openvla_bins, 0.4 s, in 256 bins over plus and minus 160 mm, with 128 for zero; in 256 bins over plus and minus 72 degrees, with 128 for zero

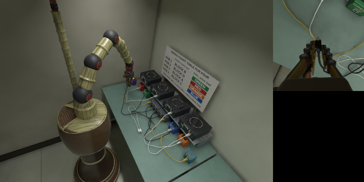R -82 -71 1583, -4 73 68, 85 39 -36, 15. Base. Camera 1164, 7 -75 -65

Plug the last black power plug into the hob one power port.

166 85 178 125 156 152 0 128 128 128
